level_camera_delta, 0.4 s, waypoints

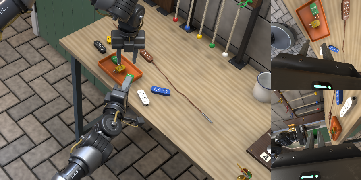R 49 1044 960, 30 0 95, 0 100 0, 12. L 42 1053 1073, 0 100 0, 100 0 8, 42. Camera 1163, 5 75 66, 100 -7 0

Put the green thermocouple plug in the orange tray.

R500500500500500500488 L523480442500544500500
